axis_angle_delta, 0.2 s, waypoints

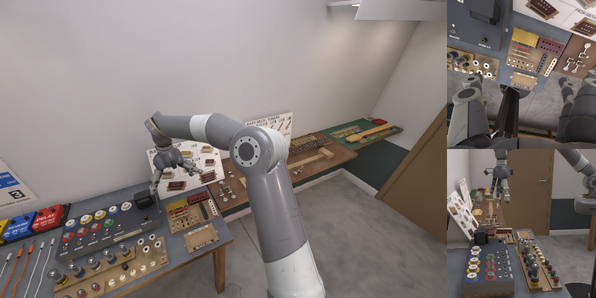R 586 349 270, -1 0 -100, 59 -81 0, 152, tips 0 -93 176, 30 124 158, 0 90 178, -30 124 158. Base. Camera 28 153 841, 81 -4 -58, -5 -100 0

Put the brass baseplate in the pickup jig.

position: 0.0 0.0 -4.0; thumb: 0.0 0.0 0.0; index: 0.0 0.1 -0.1; middle: 0.0 0.0 0.0; ring: 0.0 0.1 -0.1
base: 0.0 0.0 0.0
